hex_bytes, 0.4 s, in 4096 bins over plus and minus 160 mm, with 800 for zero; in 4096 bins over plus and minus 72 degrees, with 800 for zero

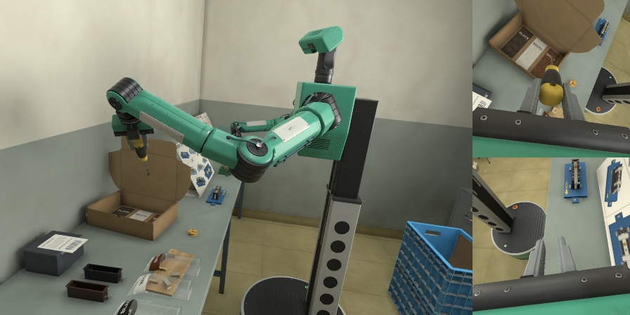R 39 460 1710, 5 67 -74, -100 1 -6, 19. L -291 238 895, -2 80 61, 97 -13 21, 31. Base. Camera 623, 3 27 96, 100 -9 0

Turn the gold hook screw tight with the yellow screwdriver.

800800800800800800D3FBE7A8D6BE6D9A9774ACE2800800800
